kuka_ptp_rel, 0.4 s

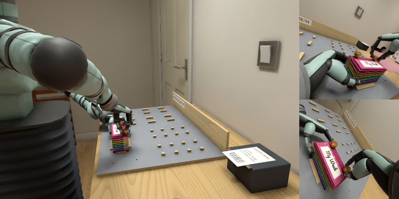R joints 58 69 -83 136 42 -73 101, 369 -172 93, 0 1 -100, 95 31 0, 4, tips 5 28 104, 16 52 105, 6 37 59. L joints 26 30 -65 101 -16 -14 134, 363 -73 46, -11 -93 -34, -99 11 0, 51, tips 13 -6 105, 19 -70 105, 4 -70 105. Torso joints 292. Base. Camera 271 -861 392, 27 92 -27, 96 -29 -4

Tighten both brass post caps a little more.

R: PTP_REL {A1 -0.01, A2 -0.01, A3 0.00, A4 0.04, A5 0.00, A6 -0.07, A7 0.04}
R: GRIP(2.8)
R: SET_thumb({thumb_x -3.7, thumb_y -19.3, thumb_z 5.6})
R: SET_index({index_x -3.1, index_y 18.6, index_z 5.4})
L: GRIP(36.2)
